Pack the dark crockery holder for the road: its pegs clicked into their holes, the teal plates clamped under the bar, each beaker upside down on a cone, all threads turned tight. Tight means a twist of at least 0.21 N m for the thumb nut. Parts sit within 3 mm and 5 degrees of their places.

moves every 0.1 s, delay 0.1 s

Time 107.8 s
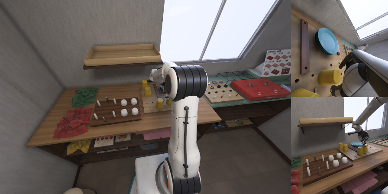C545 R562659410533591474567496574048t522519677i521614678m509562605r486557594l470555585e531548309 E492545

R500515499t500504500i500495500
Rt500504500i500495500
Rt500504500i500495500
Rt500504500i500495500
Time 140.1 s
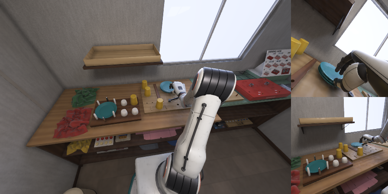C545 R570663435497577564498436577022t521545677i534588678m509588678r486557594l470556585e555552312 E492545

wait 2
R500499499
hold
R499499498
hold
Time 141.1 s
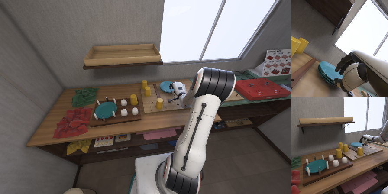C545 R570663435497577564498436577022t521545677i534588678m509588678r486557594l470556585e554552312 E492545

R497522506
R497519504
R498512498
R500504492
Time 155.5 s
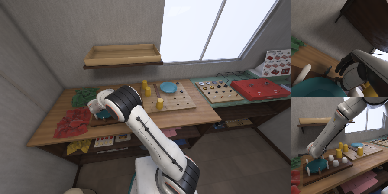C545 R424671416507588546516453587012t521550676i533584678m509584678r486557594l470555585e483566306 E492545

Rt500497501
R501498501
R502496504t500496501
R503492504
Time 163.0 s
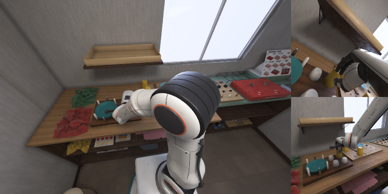C545 R472653392504585552506448585021t521546677i533588678m509588678r486557594l470555585e520538280 E492545

R550500526502499500500
R550500526502499500500
R551500525503499500500
R549500524503499500500
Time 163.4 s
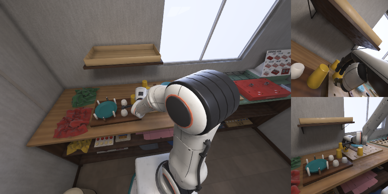C545 R494653403503584554503446584021t521546677i533588678m509588678r486557594l470555585e526537282 E492545

R550499525
R550500525502500500500
R549501524503499500500
R550502524
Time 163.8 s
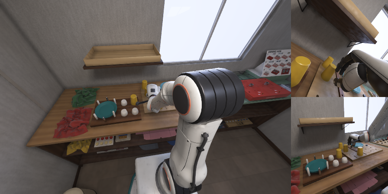C545 R515654413501583555501445583021t521546677i533588678m509588678r486557594l470555585e531538286 E492545

R551503525502500500500
R550505523502499500500
R551506521503499500500
R552507521
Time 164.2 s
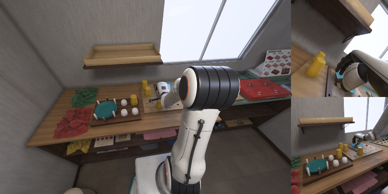C545 R536656423500582557500443582021t521546677i533588678m509588678r486557594l470555585e537541296 E492545

R551509520502499500500
R550512518503499500500
R548514516503499500500
R537513512
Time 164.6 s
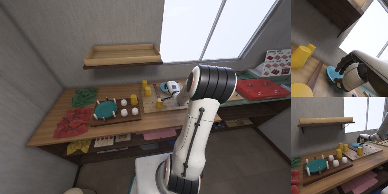C545 R558660432499581559498441581021t521546677i533588678m509588678r486557594l470555585e547547306 E492545

R524510508502500500500
R511505503
R504501500
hold
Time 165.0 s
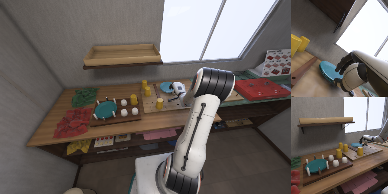C545 R570665436497579561497439579021t521546677i533588678m509588678r486557594l470555585e554552313 E492545

hold
R499499499500500500500
hold
R499503501
R498512503
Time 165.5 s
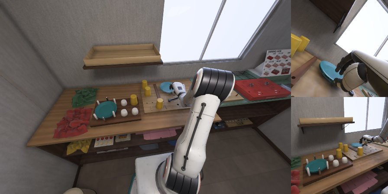C545 R570665436498579561497439579021t521546677i533588678m509588678r486557594l470555585e554552313 E492545

R497519504
R497521504
R498516501
R499508495
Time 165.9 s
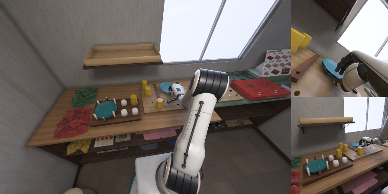C545 R569673438498579561497439579021t521546677i533588678m509588678r486557594l470555585e556557318 E492545

R500501491
R500499490t500498500
R500499495t500498500
R499498504t500498500
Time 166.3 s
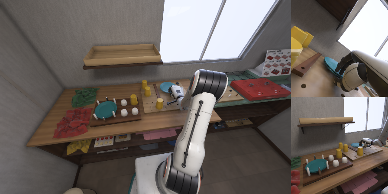C545 R569675435498579561497439579020t521547677i534588678m509588678r486557594l470555585e556557318 E492545

R499498507t500498500
R499498504
R500498500t501500500
hold
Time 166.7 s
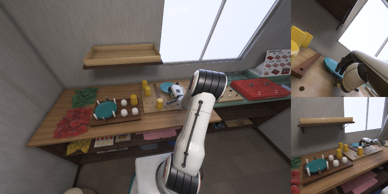C545 R569674437498579561497439579022t521545676i534588678m509588678r486557594l470555585e556558319 E492545

Rt500501500
hold
hold
R499499498
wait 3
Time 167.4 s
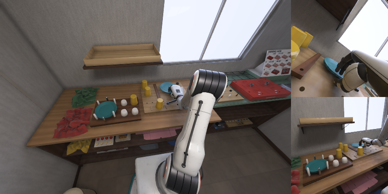C545 R568674437498579561497439579021t521545676i534588678m509588678r486557594l470555585e556557319 E492545

R501499499t500504500i500496500m500495500
R501499500
Rt500504500i500496500m500495500
Rt500504500i500496500m500495500
Rt500504500i500496500m500495500
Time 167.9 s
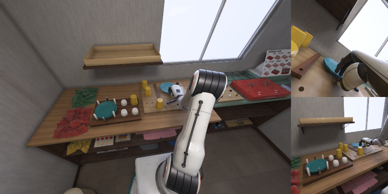C545 R569674437498579561497439579012t522550676i534584678m509583678r486557594l470555585e556558319 E492545

Rt500504500i500496500m500498500
Rt500504500i500496500m500500499
Rt500504500i500495500
Rt500504499i499498499m500496499l500500499
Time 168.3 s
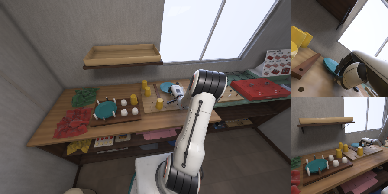C545 R569674437498579561497439579005t522554677i534580678m509581678r486557594l470555585e556558319 E492545

Rt501515495i498493497m499491497r500501497l500501497
Rt503525489i497488494m499486494r500500496l501500496
Rt503529487i497486494m499485492r500500496l501501496
Ri497486495m499484493r500500496l501501496
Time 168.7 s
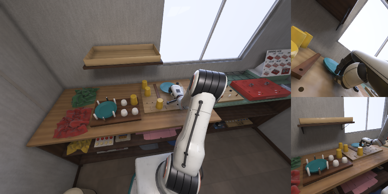C545 R569674437498579561497439579002t522555676i533578677m509579678r486557591l470555582e556558319 E492545

Rt503529488i498487495r500500496l501501496
Rr500501496
Rr500501496l500501497
Rr500501496l500501497
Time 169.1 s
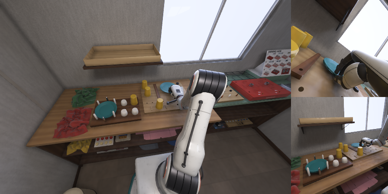C545 R569674437498579562497438579001t522555676i534577677m509579678r486557586l470557577e556558319 E492545

hold
Rr499501496l500501497
R500499499
R500495499502500501500
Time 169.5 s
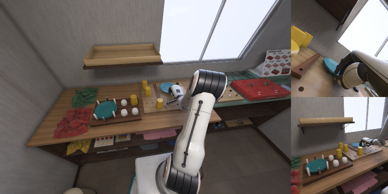C545 R569674437498579562497438578001t522555676i534577677m509579678r486558581l469558574e556558319 E492545

R500490499505500501500r500502499l500501499
R500487498508500501500
R500486498511500501500
R500485499514500501500
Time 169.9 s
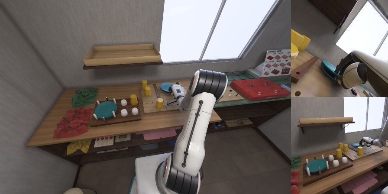C545 R569670437497572569498431572000t522557675i534577677m509577678r486560580l469559572e557558319 E492545

R500482500517500501500
R500482501519500501500t503525490m499486492r499501499
R500481501519500501500
R500480501515500501500
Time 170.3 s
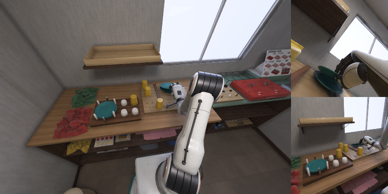C545 R569662438497553585499415553000t522559675i534578678m510578678r486561580l469560572e559562323 E492545

R498478501511500500500t503523491i496485494m498484491
R493478498507500500500
R485480493
R471480486
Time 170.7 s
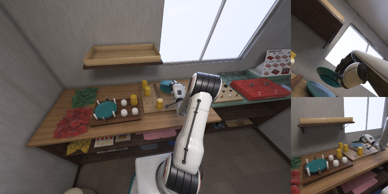C545 R567653438497542591499409542000t522560675i533579678m510578678r485561579l469560572e559564325 E492545

R460480481501501500500
R453481479501502500500
R450483478
R450485477501501500500t503521491m498483490
